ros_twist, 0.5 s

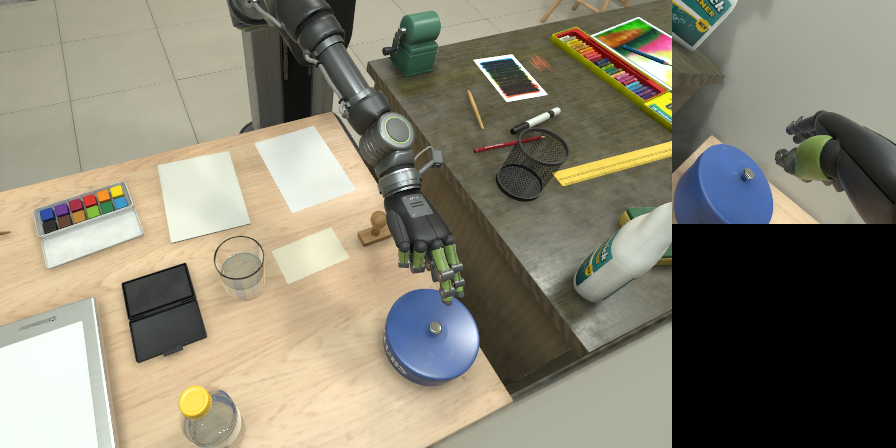R 751 -100 140, 53 -8 -85, 84 -6 53, 32, tips 22 58 107, 26 105 108, 7 107 113, -12 47 55, -25 46 51. Camera 941 -386 688, -49 29 -82, 41 91 8

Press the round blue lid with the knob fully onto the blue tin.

twist: {linear: {x: -0.002, y: 0.001, z: 0.008}, angular: {x: 0.00, y: 0.00, z: 0.00}}
gripper: {position: 0.031}
thumb: {thumb_x: 0.000, thumb_y: -0.002, thumb_z: 0.000}
index: {index_x: 0.000, index_y: 0.000, index_z: 0.000}
middle: {middle_x: 0.000, middle_y: 0.000, middle_z: 0.000}
ring: {ring_x: 0.000, ring_y: 0.000, ring_z: 0.000}
little: {little_x: 0.000, little_y: 0.000, little_z: 0.000}
